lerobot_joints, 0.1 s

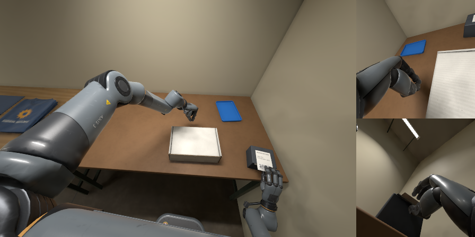R joints -10 10 0 49 10 85 5, 424 -396 74, 99 -11 -3, 3 0 100, 26, tips 17 26 123, 25 68 124, 6 68 124, -15 68 121. L joints 89 23 -139 59 32 17 100, 671 5 128, -11 -10 -99, -73 69 1, 0, tips 14 -38 122, 24 -47 124, 6 -44 69, -13 -41 62. Torso joints 833. Base. Head 9 49. Camera 128 12 745, 65 10 -75, 15 -99 0
{"right_j1.pos": -10.1, "right_j2.pos": 10.5, "right_j3.pos": -0.3, "right_j4.pos": 48.9, "right_j5.pos": 10.4, "right_j6.pos": 85.2, "right_j7.pos": 4.8, "right_grip.pos": 27, "right_thumb_x.pos": 16.7, "right_thumb_y.pos": 25.6, "right_thumb_z.pos": 123.4, "right_index_x.pos": 25.4, "right_index_y.pos": 68.1, "right_index_z.pos": 124.4, "right_middle_x.pos": 5.6, "right_middle_y.pos": 68.3, "right_middle_z.pos": 124.2, "right_ring_x.pos": -14.5, "right_ring_y.pos": 68.5, "right_ring_z.pos": 121.1, "left_j1.pos": 89.0, "left_j2.pos": 23.1, "left_j3.pos": -138.9, "left_j4.pos": 59.0, "left_j5.pos": 32.4, "left_j6.pos": 16.7, "left_j7.pos": 100.1, "left_grip.pos": 0, "left_thumb_x.pos": 14.5, "left_thumb_y.pos": -37.6, "left_thumb_z.pos": 122.3, "left_index_x.pos": 23.5, "left_index_y.pos": -47.5, "left_index_z.pos": 123.8, "left_middle_x.pos": 5.6, "left_middle_y.pos": -43.9, "left_middle_z.pos": 69.0, "left_ring_x.pos": -13.3, "left_ring_y.pos": -41.2, "left_ring_z.pos": 61.6, "t1.pos": 833.2, "forward.pos": 0.0, "left.pos": 0.0, "turn_left.pos": 0.0, "pan.pos": 8.6, "tilt.pos": 48.8}

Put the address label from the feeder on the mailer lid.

{"right_j1.pos": -9.9, "right_j2.pos": 10.5, "right_j3.pos": -0.3, "right_j4.pos": 48.9, "right_j5.pos": 10.4, "right_j6.pos": 85.0, "right_j7.pos": 4.8, "right_grip.pos": 28, "right_thumb_x.pos": 16.8, "right_thumb_y.pos": 25.3, "right_thumb_z.pos": 123.5, "right_index_x.pos": 25.4, "right_index_y.pos": 68.0, "right_index_z.pos": 124.9, "right_middle_x.pos": 5.6, "right_middle_y.pos": 68.5, "right_middle_z.pos": 124.7, "right_ring_x.pos": -14.8, "right_ring_y.pos": 68.5, "right_ring_z.pos": 121.1, "left_j1.pos": 89.0, "left_j2.pos": 23.2, "left_j3.pos": -138.9, "left_j4.pos": 59.1, "left_j5.pos": 32.4, "left_j6.pos": 16.6, "left_j7.pos": 100.1, "left_grip.pos": 0, "left_thumb_x.pos": 15.0, "left_thumb_y.pos": -39.7, "left_thumb_z.pos": 121.8, "left_index_x.pos": 23.6, "left_index_y.pos": -49.0, "left_index_z.pos": 124.0, "left_middle_x.pos": 5.6, "left_middle_y.pos": -43.9, "left_middle_z.pos": 68.9, "left_ring_x.pos": -13.3, "left_ring_y.pos": -41.2, "left_ring_z.pos": 61.5, "t1.pos": 833.2, "forward.pos": -0.2, "left.pos": 0.0, "turn_left.pos": 0.0, "pan.pos": 8.7, "tilt.pos": 48.8}
